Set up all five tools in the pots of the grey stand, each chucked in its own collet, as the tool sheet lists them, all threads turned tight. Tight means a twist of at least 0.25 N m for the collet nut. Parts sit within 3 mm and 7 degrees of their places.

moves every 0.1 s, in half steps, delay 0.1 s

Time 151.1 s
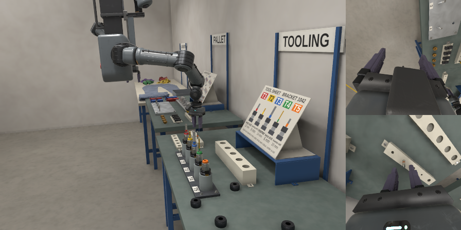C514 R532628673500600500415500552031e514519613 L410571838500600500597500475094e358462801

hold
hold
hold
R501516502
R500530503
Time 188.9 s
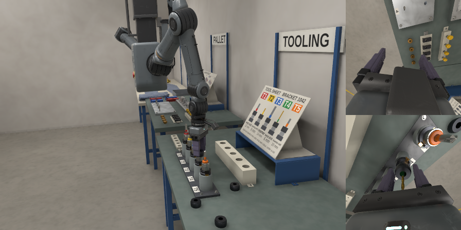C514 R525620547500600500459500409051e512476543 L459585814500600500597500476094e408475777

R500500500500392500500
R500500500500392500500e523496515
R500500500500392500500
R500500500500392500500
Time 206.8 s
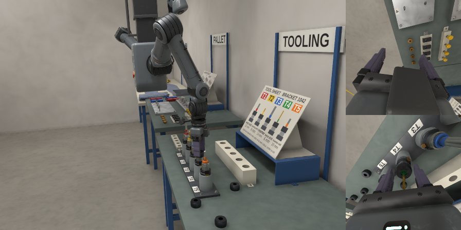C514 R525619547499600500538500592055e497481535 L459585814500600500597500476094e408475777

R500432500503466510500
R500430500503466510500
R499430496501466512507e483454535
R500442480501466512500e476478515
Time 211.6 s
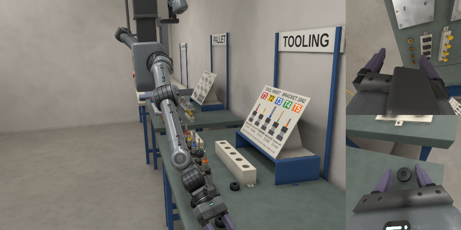C514 R536649431542564436417500445062e491553530 L460585814500600500597500476094e408475777

R500516500
hold
R500502500
hold
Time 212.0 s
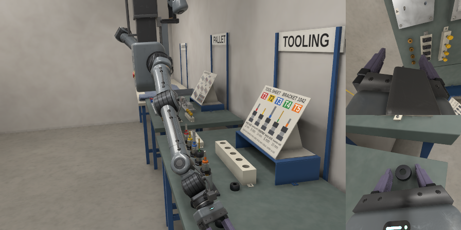C514 R536651431542564436417500445062e491557531 L460585814500600500597500476094e408475777

R500500500500500500460
R500502500500500500460
R500502500500500500460
hold
hold
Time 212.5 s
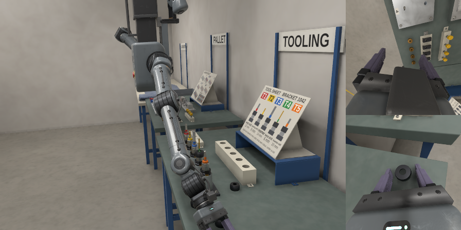C514 R536651431542564436417500445054e491557531 L460585814500600500597500476094e408475777

R500500500500500500460
R500500500500500500460
hold
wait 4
R499476506500496500500
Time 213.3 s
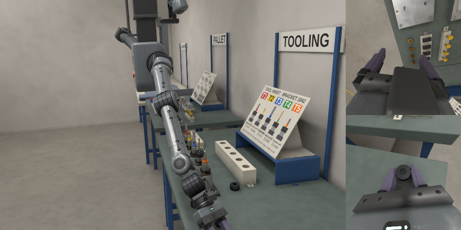C514 R536651431543564436417500445041e491557531 L460585814500600500597500476094e408475777

R499452516500490500500
R502436533500488500500
R501436559500488500500
R497440581501486502500
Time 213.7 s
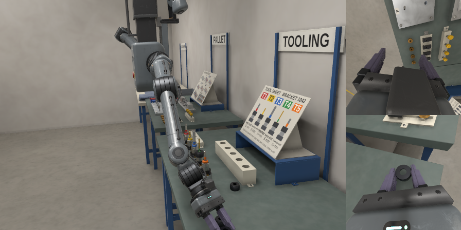C514 R536641437547564439421500439041e491540526 L459585814500600500597500476094e408475777

R494442591503484500500e584400510 Le500502500
R493442589502486499500e565418517
R492442588499486498500
R493444592500486500500
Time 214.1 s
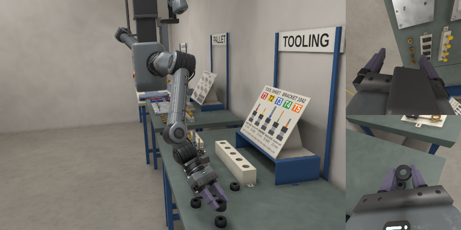C514 R534628456553564444427500431041e508517527 L459585814500600500597500476094e408476777

R494446594500486500500
R496448592500484500500
R496450592500484500500
R497450594499484498500e515460517
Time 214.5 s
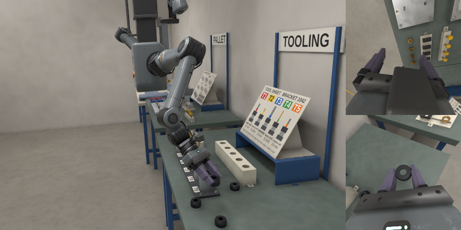C514 R533615480558565451436499423041e520503534 L459585814500600500597500476094e408476777

R495450595500484497500e508464514
R495450595502484499500e495460511
R495452595500484500500e478452506
R496456597499484498500e460452499
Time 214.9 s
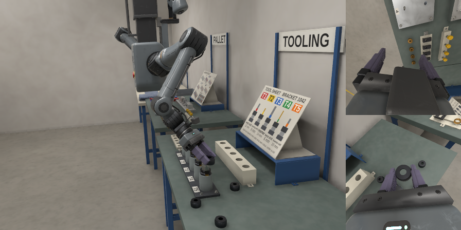C514 R531604501563565458445499416041e519493537 L460585814500600500597500476094e408476777

R495464595500486497500e452458495
R496476582502486499500e447470492
R498492568502484499500e451486487
R499506546500486500500e462504485
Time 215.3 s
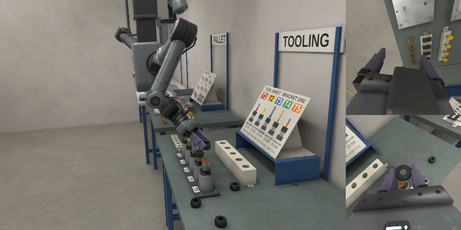C514 R530599519568565465455500411041e509487535 L459585814500600500597500476094e408475777

R499514523500490500500e473512487
R500510507e480508493
Re485500496
R500500500
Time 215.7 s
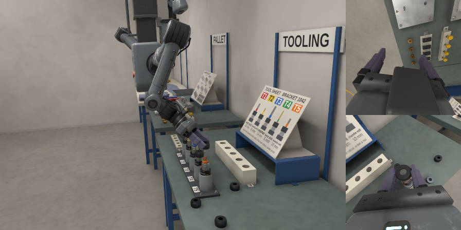C514 R530601522570564468459500409041e505488533 L460585814500600500597500476094e408476777

Re486498498
hold
hold
R502514499
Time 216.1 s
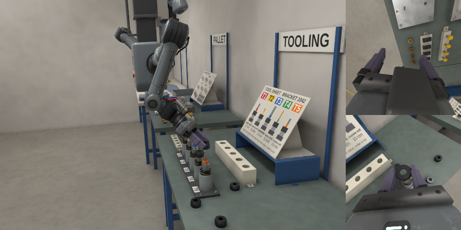C514 R530601522569565468459500409041e504488533 L459585814500600500597500476094e408475778

R502530499
R500536500
R500538500
R500538500
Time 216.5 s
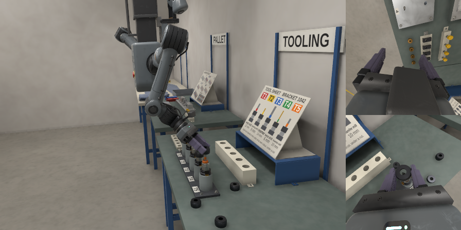C514 R530609522570565468459500409041e502495530 L459585814500600500597500476094e408475777

R500536500
R500532500
R500526500
R500522500
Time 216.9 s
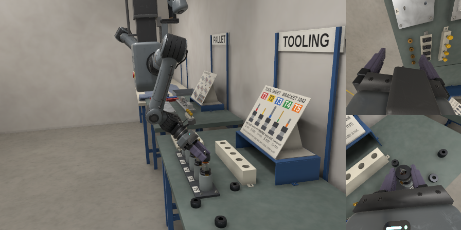C514 R530616522570565468459500409041e501502527 L459585814500600500597500476094e408475777

R500518500
R500514500
R499512498
hold
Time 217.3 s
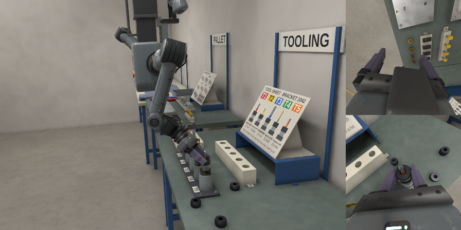C514 R530619522570564468459500409041e500506526 L459585814500600500597500476094e408475778

hold
hold
R499504498500500500510
hold
hold
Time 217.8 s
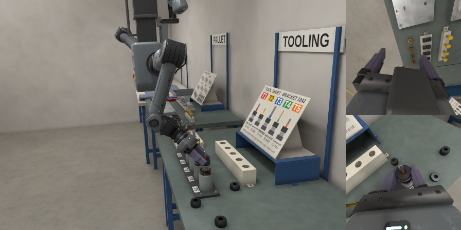C514 R530619522570564469459501409041e500506526 L460585814500600500597500476094e408475778

hold
hold
hold
hold
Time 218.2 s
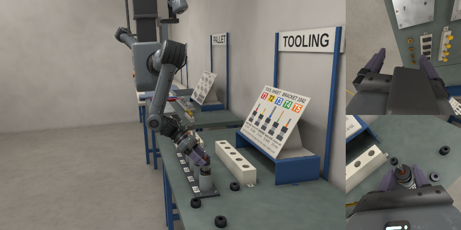C514 R530620522570564469459500409051e500507526 L460585814500600500597500476094e408475778

hold
R501500502504500509500
R501500502508500521500
R500500500513500528500
R497500500515500531500
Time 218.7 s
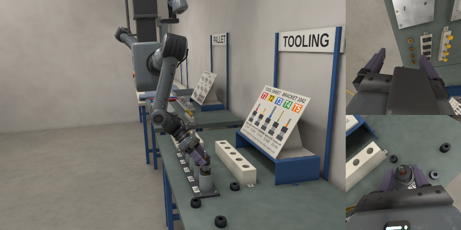C514 R530620522561574472459500409051e503496529 L460585814500600500597500476094e408475778

R496500501516500535500
R497500502516500535500
R498500501516500535500
R497500500516500535500
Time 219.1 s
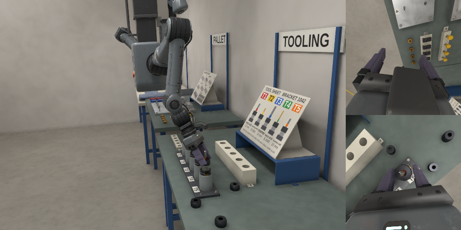C514 R530620522540590482459500409051e508482537 L460585814500600500597500476094e408475778

R497500500515500534500
R496500501515500534500
R498500501516500535500
R498500501515500534500
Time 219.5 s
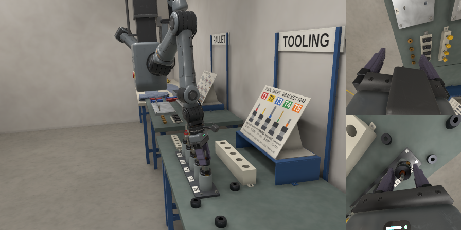C514 R529620522518598492458500409051e512478541 L459585814500600500597500476094e408475778

R498500501512500526500
R498500501509500519500
hold
hold
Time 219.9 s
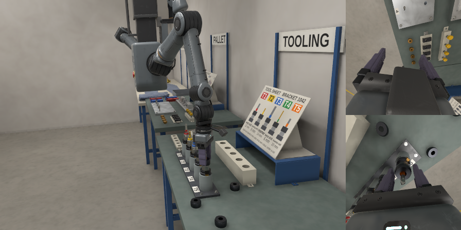C514 R529620522500600500458500409051e517478543 L460585814500600500597500476094e408475778

hold
R500500500500460500500
R500500500500420500500
R500500500500406500500
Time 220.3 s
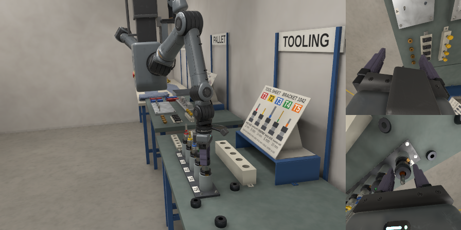C514 R529620522500600500487500401051e519478545 L460585814500600500597500476094e408475778

R500500500500406500500
R500500500500406500500
R500500500500406500500e535506521
R500500500500406500500
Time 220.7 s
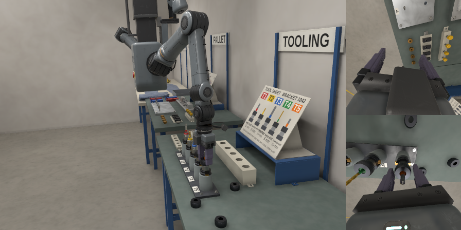C514 R529620522500600500556500417051e526479548 L460585814500600500597500476094e408476777

R500500500500408500500
R500500500500408500500
R500500500500406500500
R501500502500406500500e535512521
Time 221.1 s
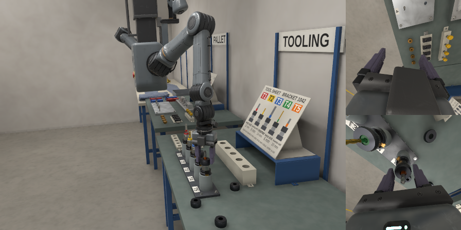C514 R529620522500600500597500474051e532480552 L460585814500600500597500476094e408476777

R500500500500412500460
R502500499500440500460
R500500500500468500460
hold
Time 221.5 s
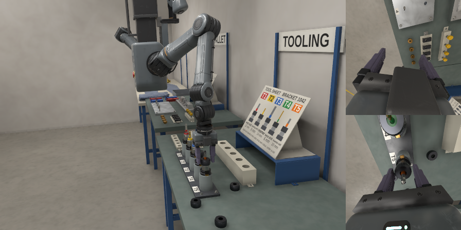C514 R529620522500600500598500521044e537482555 L459585814500600500597500476094e408475777

R500500500500498500460
R500500500500500500490
R500500500500500500490
R500500500500500500490
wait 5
R500500500500544500500
R500500500500588500500e474488484
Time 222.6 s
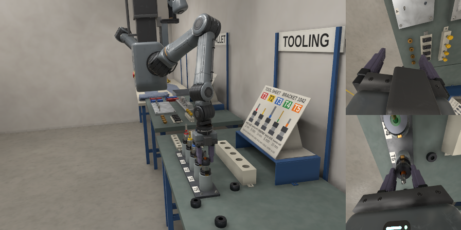C514 R529620522500600500598500518041e536482554 L460585814500600500597500476094e408475777

R500500500500602500500
R500500500500602500500
R502500499500602500500e469490481
R502500499500604500500
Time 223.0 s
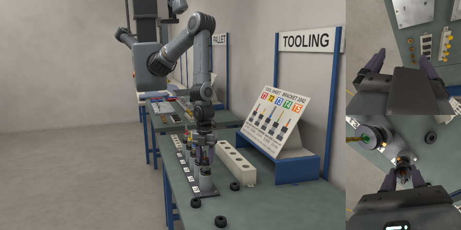C514 R529620523500600500588500453041e530480551 L460585814500600500597500476094e408476777

R502500499500604500500
R502500499499604498500e467494482
R502500499499604498500
R503498498499602498500
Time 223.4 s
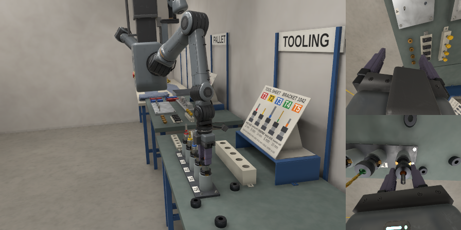C514 R529620523499600500528500404041e523478547 L459585814500600500597500476094e408476777

R503498498499602498500
R502498496499604498500e471500484
R502498496499604498500
R502498496500604500500
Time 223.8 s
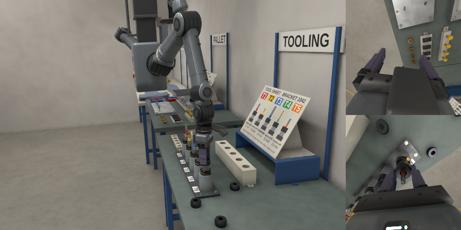C514 R529620523500600500452500412041e516478543 L459585814500600500597500476094e408476777

R502498496500602500500
R500500497499602498500
R500500497499604498500e475504489
R500498497500604500500
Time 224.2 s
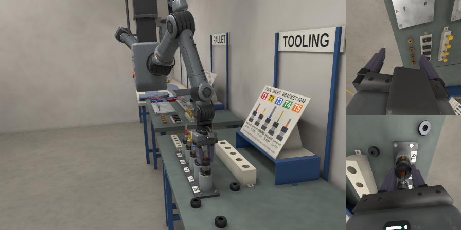C514 R529620523500600500404500472041e508479539 L459585814500600500597500476094e408476777

R500498497500604500500
R500498497500604500500
R500498497500602500500
R500498497500602500500
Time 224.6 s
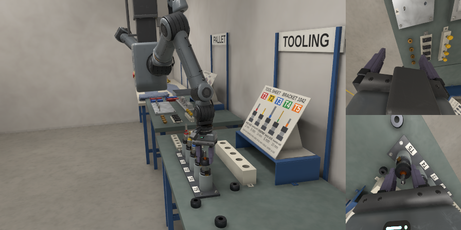C514 R529621523500600500413500549041e502480536 L459585814500600500597500476094e408476777

R500498497500604500500e481506491
R499498498498604501500
R499498498498604501500
R499498498499602498500
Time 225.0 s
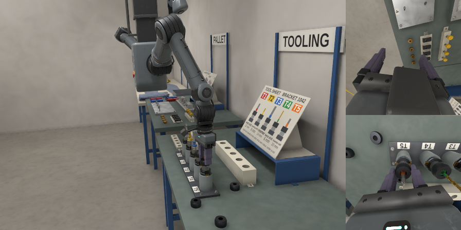C514 R529621523500600500483500599041e496483533 L460585814500600500597500476094e408475777

R499498498499602498500
R499498498500598500510
R499498498500568500500
R499498498500534500500
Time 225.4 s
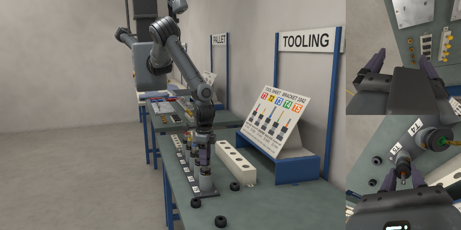C514 R529621523500600500554500584041e492485532 L460585814500600500597500476094e408475777

R500498500500512500500
hold
R501500502500500500500
hold
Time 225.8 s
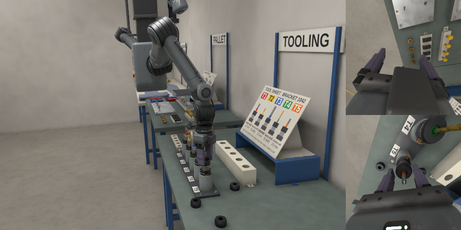C514 R529620522500600500562500579051e491485532 L460585814500600500597500476094e408475777

hold
hold
R500500500500456500500
R500500500500412500500
R500500500500398500500e527488510
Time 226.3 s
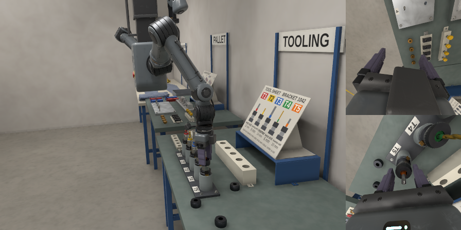C514 R529620522500600500542500591051e492485532 L459585814500600500597500476094e408475777

R500500500500396500500
R500500500500396500500
R500500500500398500500
R500500500500398500500
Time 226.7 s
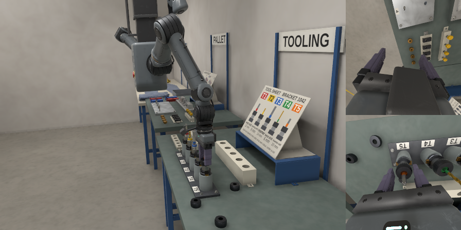C514 R529620522500600500465500594051e497482534 L460585814500600500597500476094e408475778

R500500500500396500500
R500500500500396500500e531490515
R502500499500396500500
R500500500500398500500
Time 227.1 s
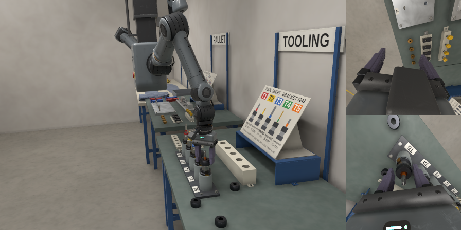C514 R529621522500600500405500531051e504480537 L460585814500600500597500476094e408476777

R500498500500398500500
R500500500500396500500
R500500500500396500500e531494515
R500500500500398500500
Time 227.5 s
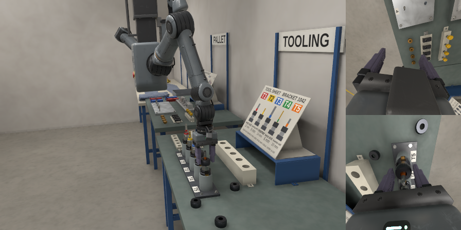C514 R529620522500600500411500454051e510479540 L460585814500600500597500476094e408476777

R500500500500398500500
R500500500500398500500e533496518
R500500500500396500500
R500500500500396500500
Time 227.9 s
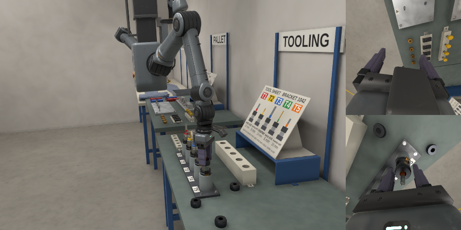C514 R529620522499600500460500408051e516478543 L459585814500600500597500476094e408476777

R500500500502398499500
R500500500502398499500e536502518
R500500500500396500500
R500500500500396500500
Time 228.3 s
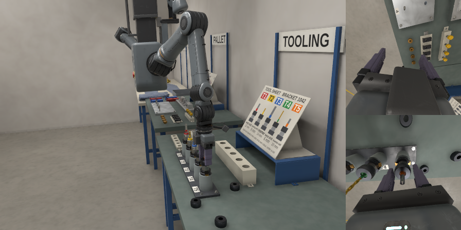C514 R529620522500600500538500407051e523478547 L459585814500600500597500476094e408475777

R500500500500398500500
R500500500500398500500e535508521
R500500500500396500500
R500500500500396500500
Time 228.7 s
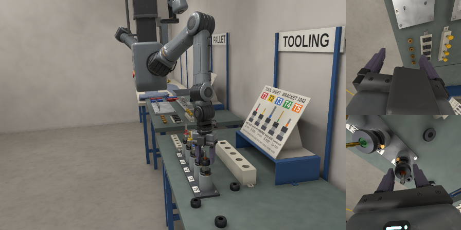C514 R529620522500600500592500462051e530480551 L459585814500600500597500476094e408475777

R500500500500404500460e530512520
R500498500500434500460
R500500500500466500460
hold
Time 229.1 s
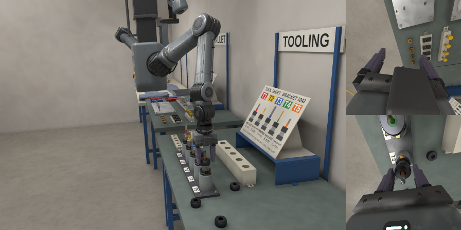C514 R529620522500600500598500520046e537482555 L460585814500600500597500476094e408476777

R500500500500498500460
hold
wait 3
R500500500500544500500
R500500500500590500500e473488483
